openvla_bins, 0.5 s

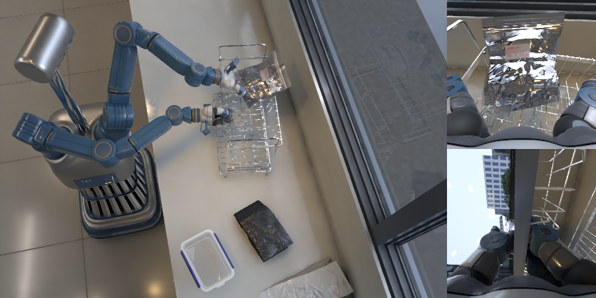R 19 -138 1762, 100 -1 4, -3 40 91, 0, tips 0 -1 110, 18 0 116, -18 0 115. L 77 -288 1767, 84 -2 53, 29 86 -42, 115, tips 0 90 102, 15 -88 106, -15 -88 106. Camera 1870, 3 -40 -92

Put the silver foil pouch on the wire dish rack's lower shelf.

128 129 131 128 128 128 0 128 132 127 128 124 125 128 127 126 150 125 144 126 127 134 254 128 128 128 128 128 128 128 128 128
